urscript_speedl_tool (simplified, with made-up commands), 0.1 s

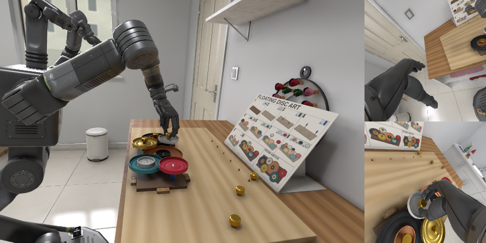R -36 269 762, -1 100 0, 64 0 -77, 28, tips 15 25 125, 24 68 126, 7 68 126, -10 42 57, -22 41 51. L -413 24 1063, 0 100 0, -89 0 -46, 96, tips 15 12 123, 21 -106 124, 4 -106 125, -13 -107 122, -28 -104 102. Base. Camera 372, 2 27 96, 100 -7 0

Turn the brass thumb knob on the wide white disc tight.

right: speedl(in_tool([-0.005, 0.002, 0.001, -0.02, -0.03, -1.97]), a=5)
right: rq_move(174)
right: set_thumb([0.000, 0.000, 0.000])
right: set_index([0.000, 0.000, 0.000])
right: set_middle([0.000, -0.014, 0.000])
right: set_ring([0.000, -0.005, 0.019])
right: set_little([0.000, 0.000, 0.000])
left: speedl(in_tool([0.000, 0.000, 0.000, 0.00, 0.00, 0.00]), a=5)
left: rq_move(0)
left: set_thumb([0.000, 0.000, 0.000])
left: set_index([0.000, 0.000, 0.000])
left: set_middle([0.000, 0.000, 0.000])
left: set_ring([0.000, 0.000, 0.000])
left: set_little([0.000, 0.000, 0.000])
set_base([0.000, 0.000, 0.00])
